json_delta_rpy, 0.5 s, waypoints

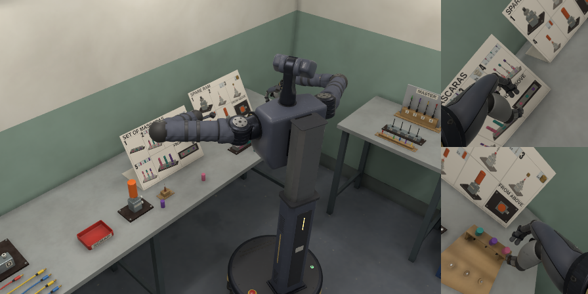R 647 -332 130, 0 0 -100, 92 39 0, 29, tips 15 24 124, 24 68 125, 6 68 125, -10 40 66, -21 39 60. L 468 280 170, 0 -1 -100, -100 0 0, 31, tips 15 -24 125, 24 -70 125, 7 -70 125, -10 -41 66, -22 -39 60. Base. Camera -1287 996 1494, 72 -36 -59, -45 -89 0

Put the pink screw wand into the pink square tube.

{"right": {"position": {"x": 0.7, "y": -0.2, "z": -9.8}, "rotation": {"roll": -0.1, "pitch": 0.0, "yaw": -0.1}, "thumb": {"thumb_x": -0.1, "thumb_y": 0.6, "thumb_z": -0.1}, "index": {"index_x": 0.7, "index_y": 1.1, "index_z": 0.0}, "middle": {"middle_x": 0.0, "middle_y": 0.8, "middle_z": -0.1}, "ring": {"ring_x": -0.2, "ring_y": -0.2, "ring_z": -0.1}, "little": {"little_x": 0.4, "little_y": 0.8, "little_z": -0.4}}, "left": {"position": {"x": -0.2, "y": 0.3, "z": -0.2}, "rotation": {"roll": 0.0, "pitch": -0.4, "yaw": 0.3}, "thumb": {"thumb_x": -0.7, "thumb_y": -0.1, "thumb_z": 0.1}, "index": {"index_x": 0.0, "index_y": 0.3, "index_z": 0.0}, "middle": {"middle_x": 0.0, "middle_y": -0.1, "middle_z": 0.0}, "ring": {"ring_x": 0.0, "ring_y": 0.2, "ring_z": -0.7}, "little": {"little_x": 0.2, "little_y": 0.1, "little_z": 0.0}}}
